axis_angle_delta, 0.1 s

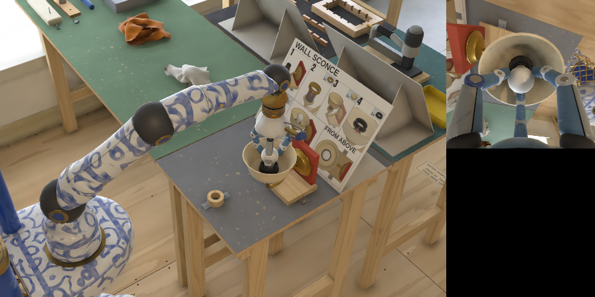R 593 -149 179, 0 0 -100, -97 26 0, 42, tips 0 -29 147, 27 14 147, -24 14 147. Base. Camera -164 -1002 1266, 42 60 -69, 82 -58 0

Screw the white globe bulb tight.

position: 0.0 0.0 0.0; rotation: 0.00 0.00 -1.00 19.2; gripper: 2.6; thumb: 0.0 0.9 -0.3; index: -1.2 -0.5 -0.4; middle: 0.8 -0.5 -0.3
